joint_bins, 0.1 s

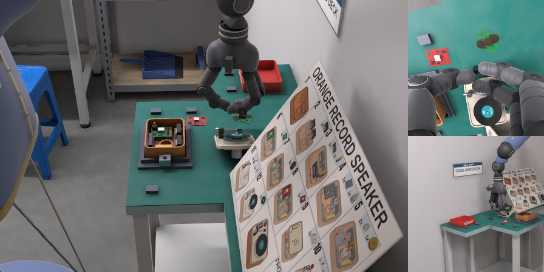R joints 134 5 -128 116 -42 27 -147, 618 90 852, 0 1 -100, 96 -27 0, 0, tips 0 -13 159, 15 13 162, -15 5 157. Torso joints 483. Camera 511 -900 1505, 4 81 -59, 100 -5 0

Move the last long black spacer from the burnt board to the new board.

131 132 132 138 127 126 133 0 128 128 128 128 128 128 128 128 128 128
